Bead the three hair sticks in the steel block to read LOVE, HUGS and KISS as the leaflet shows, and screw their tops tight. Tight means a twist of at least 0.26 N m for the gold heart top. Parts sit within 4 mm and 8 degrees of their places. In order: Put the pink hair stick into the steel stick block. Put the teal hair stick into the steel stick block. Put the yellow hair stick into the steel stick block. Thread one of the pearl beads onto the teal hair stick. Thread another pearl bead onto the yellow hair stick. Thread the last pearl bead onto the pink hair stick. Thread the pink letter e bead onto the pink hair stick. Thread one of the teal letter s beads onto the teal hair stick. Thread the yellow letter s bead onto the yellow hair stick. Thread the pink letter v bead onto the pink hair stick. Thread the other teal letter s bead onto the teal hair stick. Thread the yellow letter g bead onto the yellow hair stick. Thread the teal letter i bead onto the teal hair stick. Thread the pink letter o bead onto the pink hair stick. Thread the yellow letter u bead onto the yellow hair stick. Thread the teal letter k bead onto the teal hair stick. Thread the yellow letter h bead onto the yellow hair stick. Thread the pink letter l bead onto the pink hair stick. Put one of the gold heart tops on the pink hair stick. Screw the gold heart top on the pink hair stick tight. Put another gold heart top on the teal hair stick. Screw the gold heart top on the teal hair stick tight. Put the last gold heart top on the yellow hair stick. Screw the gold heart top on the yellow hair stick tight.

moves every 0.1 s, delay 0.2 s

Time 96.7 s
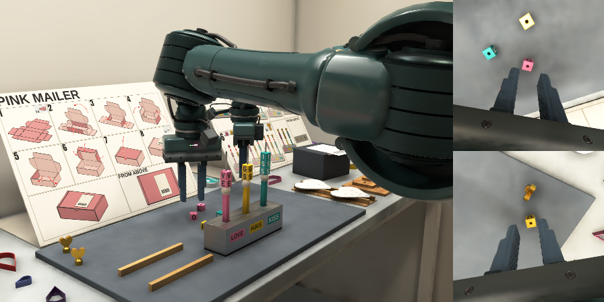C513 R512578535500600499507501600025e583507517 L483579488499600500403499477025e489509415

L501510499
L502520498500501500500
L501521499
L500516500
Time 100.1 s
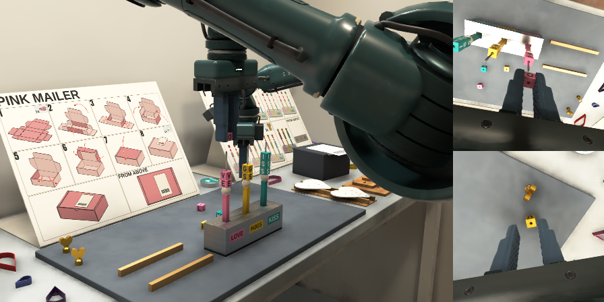C513 R512578535500600500507500600025e583507517 L500541453498600500436499423013e479479382

L499512500500502500500
L499512500
L500509501e499501500
L500507500e500500501
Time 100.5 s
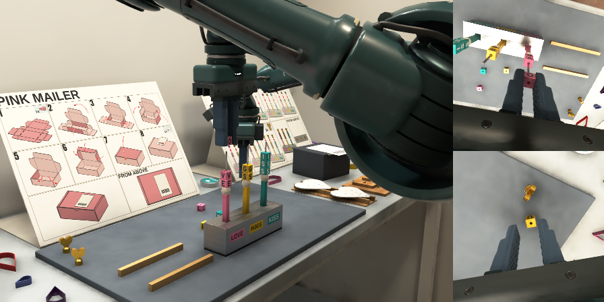C513 R512578535500600500507500600025e583507517 L500544453499600499435499424013e478481382

L500505500
hold
hold
hold
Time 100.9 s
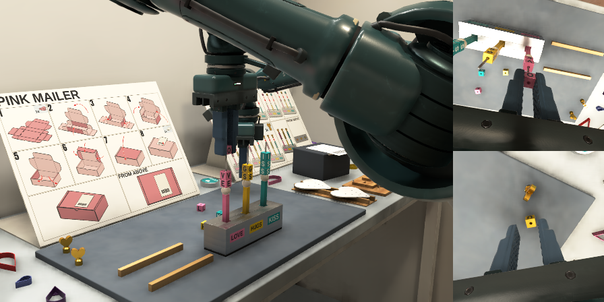C513 R512578535500600500507500600025e583507517 L500547453499600500434499424013e478481382

R504509501501501500500 L500508500
R507519502 L500515500
R505520501500501500500 L500515500
R501515500 L500511500
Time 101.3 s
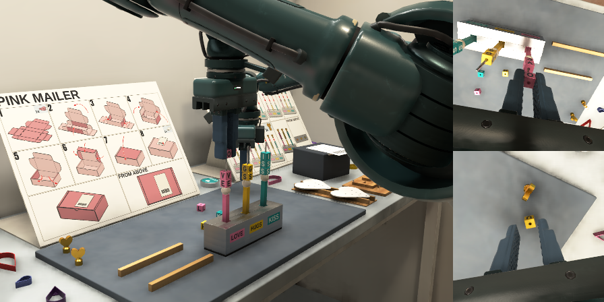C513 R513581535500600501507499600025e583507517 L500549453499600500434499424013e478482383

R500511500 L500508500
R499507500 L500504500
R500504500 L500501500
hold
